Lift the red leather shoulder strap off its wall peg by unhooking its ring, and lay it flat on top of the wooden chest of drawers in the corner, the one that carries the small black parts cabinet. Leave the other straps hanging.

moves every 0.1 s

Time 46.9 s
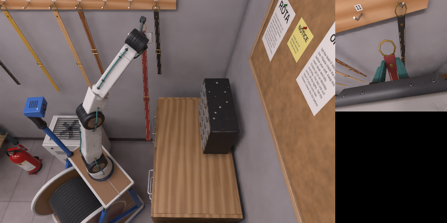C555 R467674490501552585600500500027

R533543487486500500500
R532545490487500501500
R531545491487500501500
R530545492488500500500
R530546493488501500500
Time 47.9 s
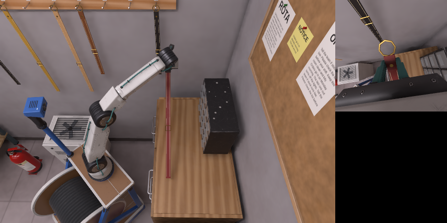C555 R499725483500583555600500500027

R521549497489501500500
R519550497489501500500
R518550497489500500500
R516551497490500500500
R514552497490501501500
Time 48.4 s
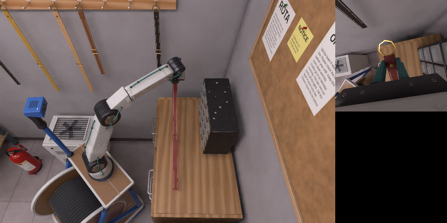C555 R509753482500592538600500500027

R511551497490501500500
R510553498490500500500
R507551497491500500500
R507553497491500500500
R504553497491500500500
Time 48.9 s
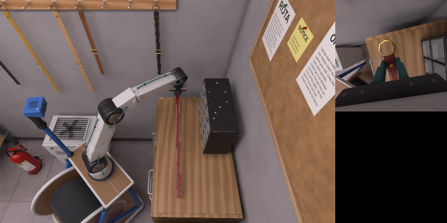C555 R514783481500598522600500500027

R502553498491501500500
R501552498492501500500
R501551498492500500500
R500547498493500500500
R499542498493500500500
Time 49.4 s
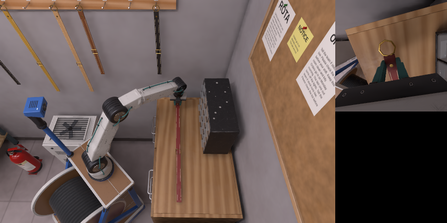C555 R514810480500600509600500499027

R499535498494500500500
R500530499495500500500
R500523498496500500500
R500517499496500500500
R500512499
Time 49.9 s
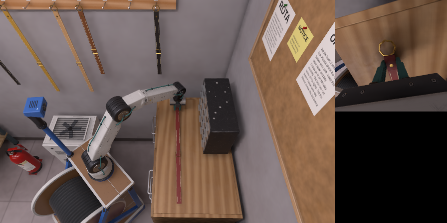C555 R514824479500600501600500500027

R500508499498500500500
hold
hold
hold
hold
R500501500
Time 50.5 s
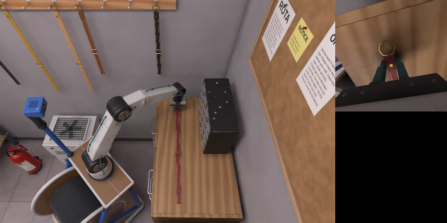C555 R514826479500600500600500500027

R500502500500500500533
hold
hold
hold
hold
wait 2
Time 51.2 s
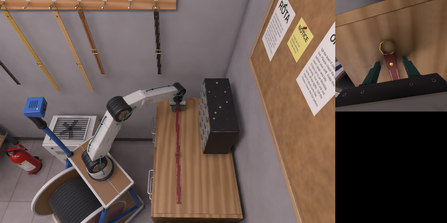C555 R514826479500600500600500500060

R500495500
R499488500
R498478500
R497470500
R493464500
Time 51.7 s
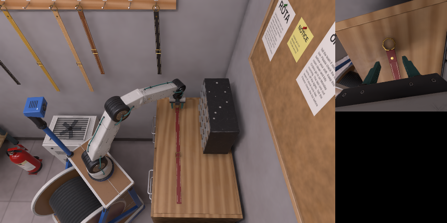C555 R513815479500600500600500500060

R489462500
R487461501
R487464501
R490473500
R494483500
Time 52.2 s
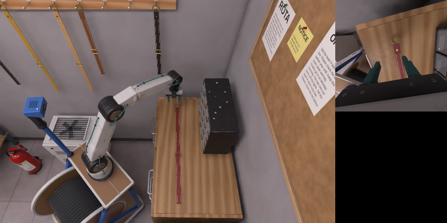C555 R507797479501600500600499500060

R497492500
hold
hold
hold
hold
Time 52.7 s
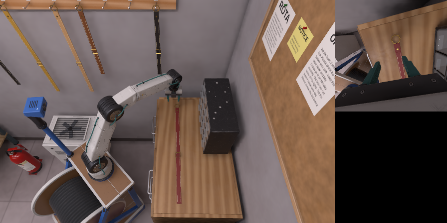C555 R506796479500600500600500500060

hold
hold
hold
hold
hold
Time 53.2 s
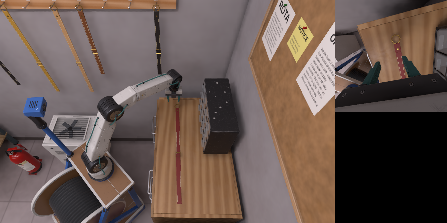C555 R506796479500600500600500500060

done
